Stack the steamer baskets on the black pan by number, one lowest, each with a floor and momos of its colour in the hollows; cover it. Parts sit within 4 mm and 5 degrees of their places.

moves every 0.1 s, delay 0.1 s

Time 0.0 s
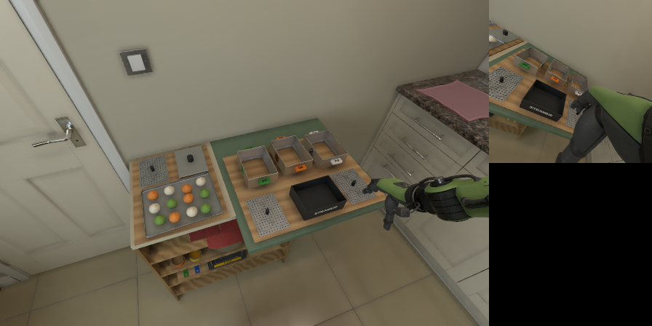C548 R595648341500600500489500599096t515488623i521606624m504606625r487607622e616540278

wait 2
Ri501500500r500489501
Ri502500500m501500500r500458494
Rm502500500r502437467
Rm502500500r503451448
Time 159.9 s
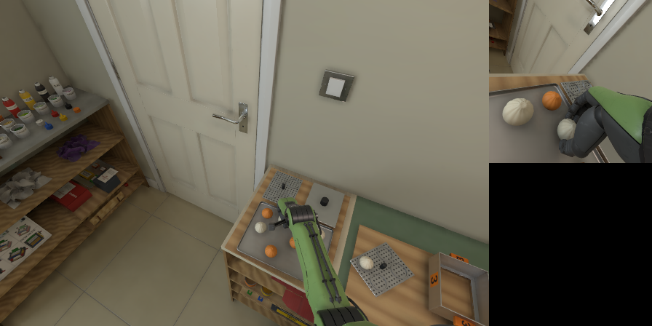C548 R537698360507600501491500600035t515521624i523572625m506572625r490540562e545635264

R500499500
R500493500
R500487500500501501500
R501479499500503501500
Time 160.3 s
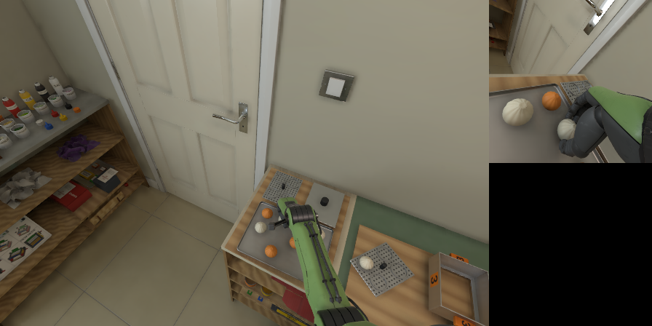C548 R537696360507600501491500600035t515522624i523571625m506571626r490541561e545635264

R503475498500504502500
R513477496501505501500
R524483492500507500500
R537491486499511500500
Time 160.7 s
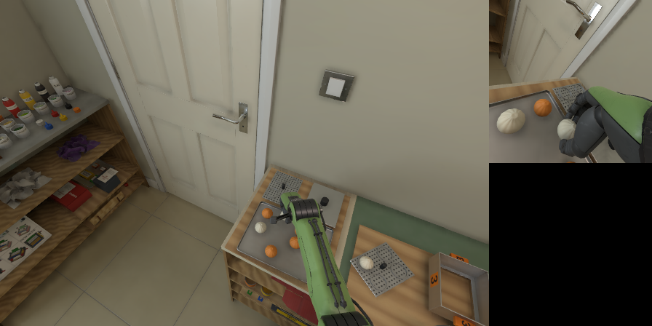C548 R542687358506600501499499600034t515522624i523571625m506571626r490541561e550635260

R547496483499514500500
R552500481499516500500
R552500481499517500500
R552500482499518500500
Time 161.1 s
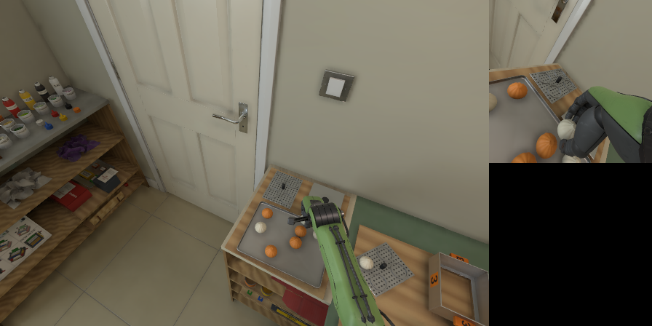C548 R562686350505600498522500598034t515522624i523571625m506571626r490541561e563634254

R551500482499519500500
R549501483499519500500
R547500484499519500500
R544500485499519500500
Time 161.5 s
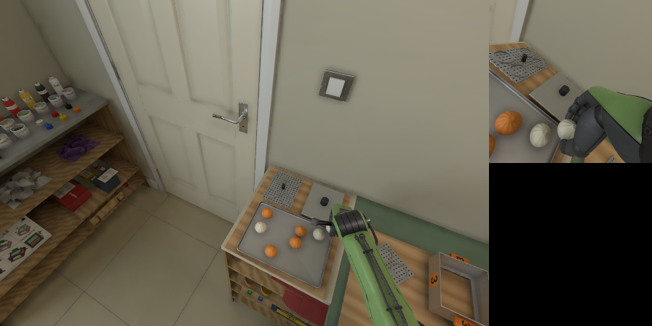C548 R580686344504600496544502590034t515522624i523571625m506571626r490541561e576630250

R541500485499519500500
R539500486499518500500
R537500487500518499500
R535500488500519499500
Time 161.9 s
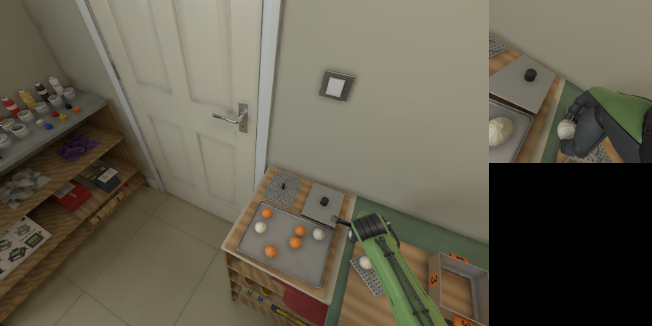C548 R596686338503600494567502574034t515522624i523571625m506571626r490541561e585626248

R533500488499519499500
R531499489500519499500
R530499489500519499500
R528500490500517499500
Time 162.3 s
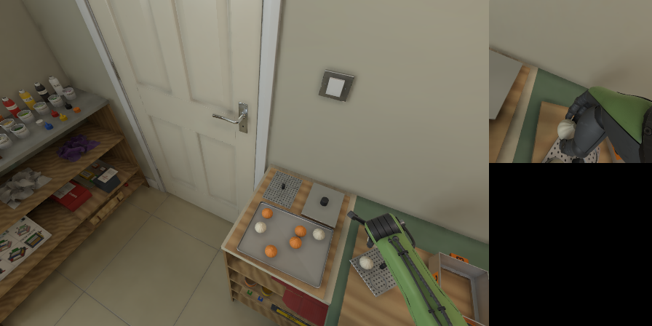C548 R610687333502600494585502553034t515522624i523571625m506571626r490541561e589623249

R525500491500515498500
R518499493500511499500
R511499495500507499500
R506499498500503499500t499503500m500498499
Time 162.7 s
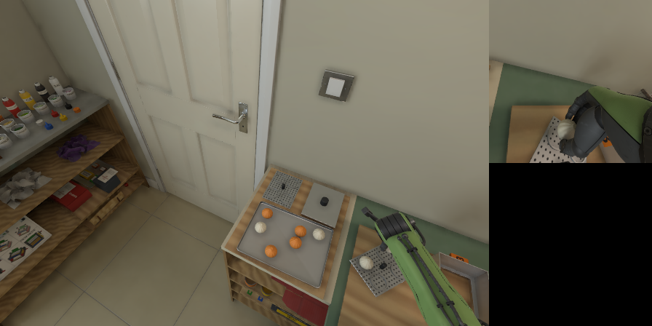C548 R619687329502600493594500535034t515522624i523571625m506571626r490541561e591621251

hold
R500499500
R499499500500500500500
R499500500
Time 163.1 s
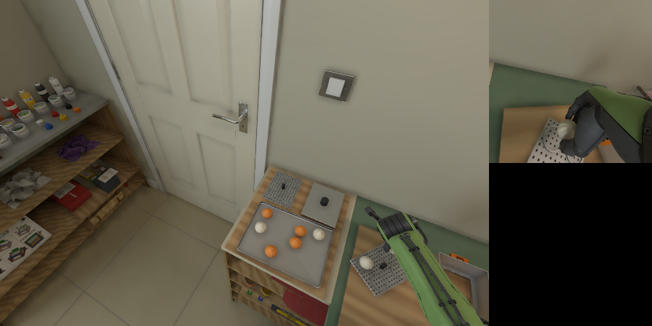C548 R620687329503600493594500534034t514522624i523571625m506571625r490541561e592621251

R500503500500498500500
R500507500500495500500
R499512500500492500500
R499516500500489500500
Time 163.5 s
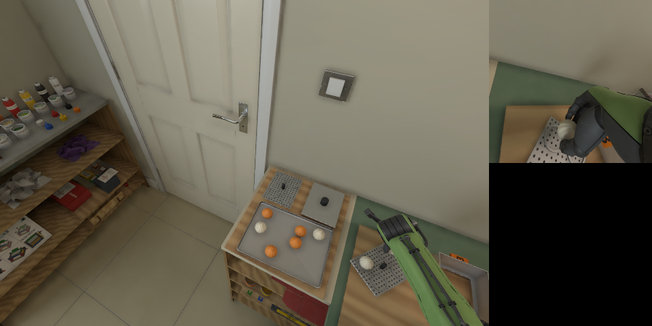C548 R620690329503600493591500542034t514522624i523571625m506571625r490541561e591621250

R499518500500488500500
R500517500500488500500
R499513500501491500500
R499509500501494500500i500499500
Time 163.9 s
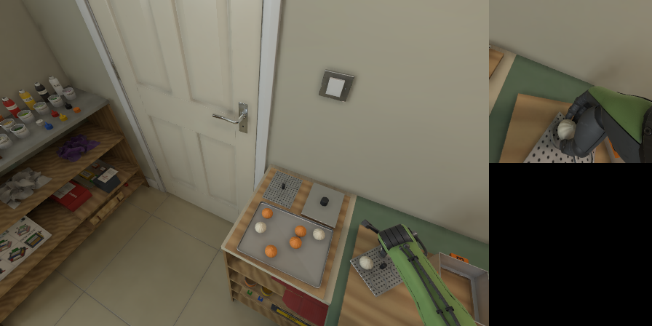C548 R619697329504600494584500555034t514522624i523571625m506571625r490541561e590622249

R500505500500497500500t500501500m500499500
Rt500499500i500501500m500501500
Rt500498500i500502500m500502500
Rt500497500i500503500m500503500
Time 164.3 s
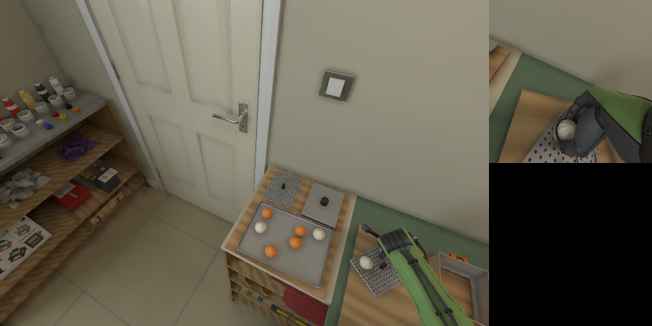C548 R620698329504600494583500556037t514520624i523572625m506572625r490541561e590622249

hold
Rm500502500r500500501
Rt501499500i500501500r500499503
Rt501500500m500501500r500499504
Ri500501500
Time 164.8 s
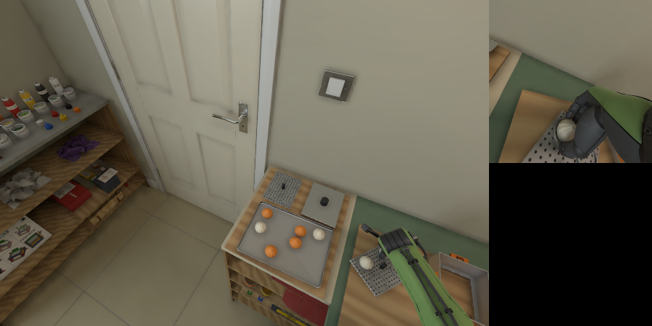C548 R620698329504600494583500556041t515518624i523574625m506575625r490540564e590622249

Rr500500502
hold
Rr500500501
R499499500500499500500t500498500i500503500m500503500
R499495500500498499500
R499489500499496498500
